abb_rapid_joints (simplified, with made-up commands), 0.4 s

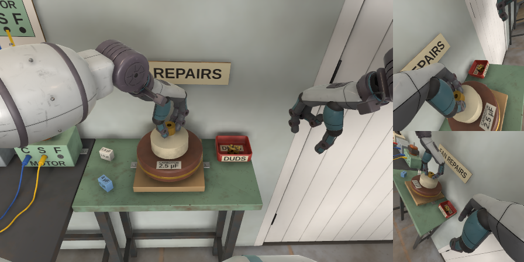R joints 130 46 -72 138 75 -85 65, 541 -22 1016, 0 1 -100, 88 48 1, 35, tips 21 20 154, 21 96 155, 9 54 92. L joints 0 106 39 123 98 -49 6, 638 310 957, 0 1 -100, -79 61 0, 22, tips 24 -36 153, 33 -78 153, 8 -80 153. Torso joints 291. Base. Camera 75 273 1432, 75 -5 -65, -3 -100 4
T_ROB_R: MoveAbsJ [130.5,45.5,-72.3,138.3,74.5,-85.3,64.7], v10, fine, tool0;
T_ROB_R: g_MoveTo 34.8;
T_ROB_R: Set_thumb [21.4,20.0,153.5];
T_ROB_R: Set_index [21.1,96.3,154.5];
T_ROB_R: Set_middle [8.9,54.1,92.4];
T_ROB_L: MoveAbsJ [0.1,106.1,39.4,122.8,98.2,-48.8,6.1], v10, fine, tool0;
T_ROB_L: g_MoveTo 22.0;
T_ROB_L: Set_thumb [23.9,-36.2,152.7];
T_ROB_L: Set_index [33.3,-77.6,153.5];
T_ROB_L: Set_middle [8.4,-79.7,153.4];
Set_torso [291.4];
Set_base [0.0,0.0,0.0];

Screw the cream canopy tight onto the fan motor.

T_ROB_R: MoveAbsJ [130.4,45.5,-72.3,138.2,74.5,-85.2,64.5], v10, fine, tool0;
T_ROB_R: g_MoveTo 35.1;
T_ROB_R: Set_thumb [21.4,20.1,153.5];
T_ROB_R: Set_index [21.8,96.9,154.5];
T_ROB_R: Set_middle [8.9,54.1,91.8];
T_ROB_L: MoveAbsJ [-9.1,109.4,46.1,112.3,126.5,-55.4,-42.8], v150, fine, tool0;
T_ROB_L: g_MoveTo 7.3;
T_ROB_L: Set_thumb [21.4,-62.2,143.7];
T_ROB_L: Set_index [31.8,-68.0,150.5];
T_ROB_L: Set_middle [8.3,-69.4,149.6];
Set_base [0.2,0.0,0.0];
